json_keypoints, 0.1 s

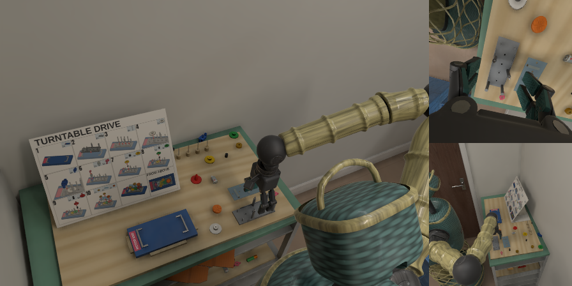R 481 -108 104, 0 0 -100, 100 5 0, 84. Camera -80 359 1059, 63 -32 -71, -37 -92 8
{"arm": {"points": [481.6, -108.1, 224.1, 429.7, -110.7, 104.2, 533.2, -105.2, 104.0]}}

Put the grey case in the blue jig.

{"arm": {"points": [481.7, -107.5, 223.9, 431.8, -109.9, 104.0, 531.2, -104.7, 103.8]}}
